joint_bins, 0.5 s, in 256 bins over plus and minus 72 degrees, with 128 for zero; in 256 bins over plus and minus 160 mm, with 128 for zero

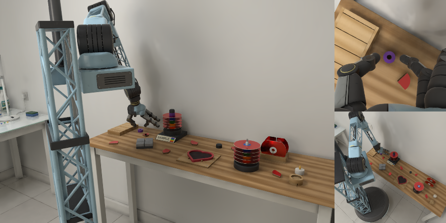R joints -75 68 -20 116 -22 -30 125, 410 510 853, 25 34 -91, 84 -55 3, 48, tips 0 -37 176, 30 121 161, 0 34 178, -30 125 157. Torso joints 756. Camera -196 -1181 1403, 42 87 -25, 90 -44 -3

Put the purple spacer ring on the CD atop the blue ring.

128 132 128 125 130 127 128 59 128 132 127 128 126 130 128 122 127 128 124 131 127
